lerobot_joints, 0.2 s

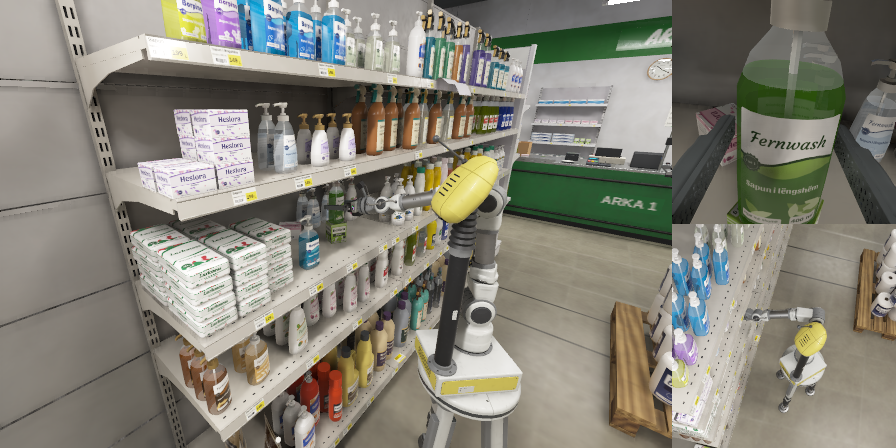R joints -80 -3 -29 111 -155 10 -25, 410 446 1178, 67 72 -17, 73 -68 0, 80. Torso joints 119. Camera -799 538 1553, 93 -8 -36, -8 -100 0
{"j1.pos": -80.0, "j2.pos": -2.6, "j3.pos": -28.9, "j4.pos": 110.9, "j5.pos": -154.9, "j6.pos": 10.0, "j7.pos": -25.4, "grip.pos": 99, "t1.pos": 119.4}

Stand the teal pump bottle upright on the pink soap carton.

{"j1.pos": -75.3, "j2.pos": -8.9, "j3.pos": -22.1, "j4.pos": 117.0, "j5.pos": -143.5, "j6.pos": 11.7, "j7.pos": -38.3, "grip.pos": 99, "t1.pos": 119.4}
